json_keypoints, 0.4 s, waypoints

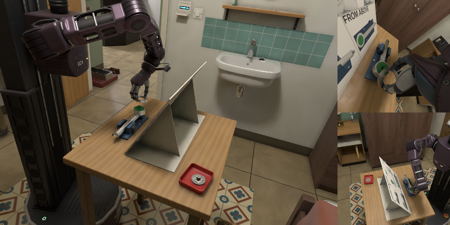R 355 35 897, 0 0 -100, -56 -83 0, 45, tips 13 11 105, 20 68 106, 5 69 105, -8 35 48, -18 35 44. Base. Camera 541 -871 1356, -5 87 -50, 99 11 9
{"arm": {"points": [355.2, 34.8, 1017.1, 372.7, 62.4, 897.2, 336.6, 8.3, 897.1], "thumb": [12.8, 10.7, 104.8], "index": [20.1, 68.3, 105.6], "middle": [5.1, 68.5, 105.3], "ring": [-8.4, 35.4, 47.8], "little": [-18.3, 34.9, 43.6]}, "base": [0.0, 0.0, 0.000]}

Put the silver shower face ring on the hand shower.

{"arm": {"points": [358.2, -2.3, 1000.6, 371.8, 25.4, 880.6, 344.8, -30.0, 880.6], "thumb": [12.7, 12.6, 104.8], "index": [20.0, 67.3, 105.6], "middle": [5.1, 67.5, 105.3], "ring": [-8.4, 34.2, 52.0], "little": [-17.4, 33.0, 47.3]}}
